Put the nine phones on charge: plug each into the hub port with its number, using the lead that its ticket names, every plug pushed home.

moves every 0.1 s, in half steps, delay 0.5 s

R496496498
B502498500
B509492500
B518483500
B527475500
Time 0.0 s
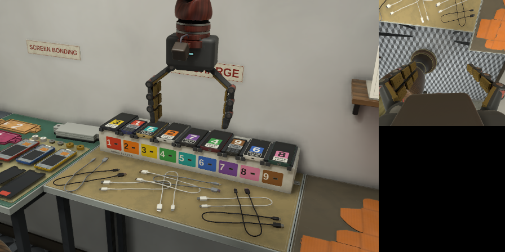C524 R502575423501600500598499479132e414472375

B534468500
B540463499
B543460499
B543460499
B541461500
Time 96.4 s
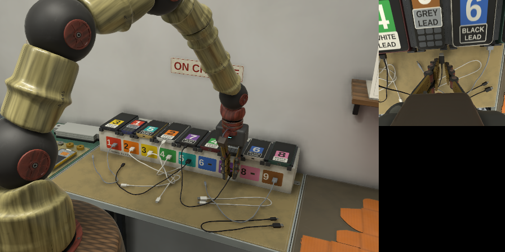C524 R535654511505599512593499464015e481512448

hold
hold
R501496507
R503494515
R505494521
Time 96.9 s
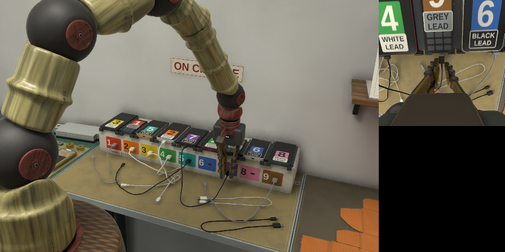C524 R534655512505599512594499465015e481512448

R505494521503500499500
R507492524505500498500
R510490528506500497500
R510490528506500497500
hold
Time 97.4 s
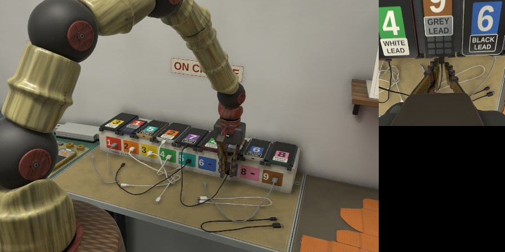C524 R535655515505599511594499465015e481514450

hold
R502492508504500497500
R500496500500500500510
R498496499500500500508
hold
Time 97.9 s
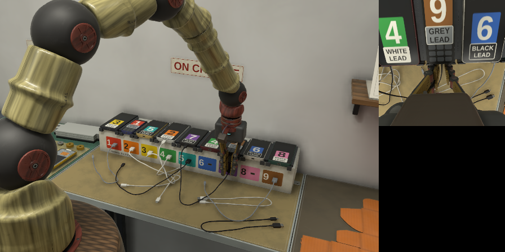C524 R536655517505599512594500465015e482515452

hold
hold
hold
R494492494
R492480489
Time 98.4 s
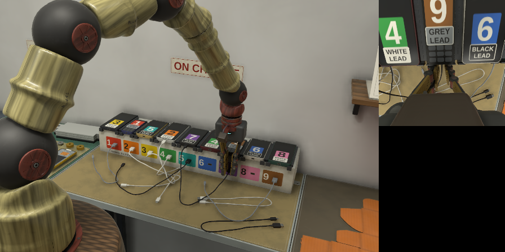C524 R536655517504599511594500465017e482515452

R487468482
R476470478500496500500
R458488477497490501500
R436502488492474502500
R420508498487462502497
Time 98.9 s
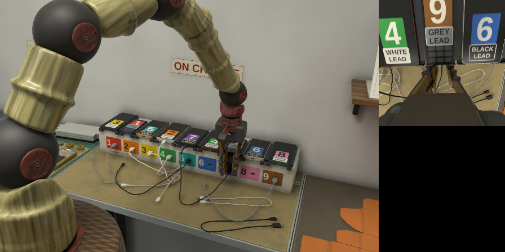C524 R535654517504599511594500465023e481514451

R425514501487464502500
R442518499493476501500
R470512497497488501500
R486504497
hold
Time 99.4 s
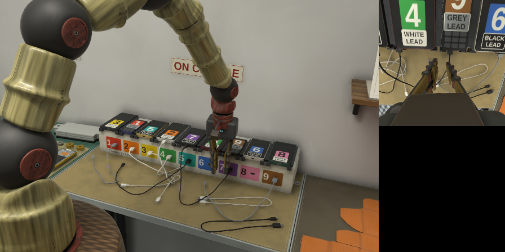C524 R524652513502600507598499480023e476509450

hold
hold
hold
hold
R498514495497496501500
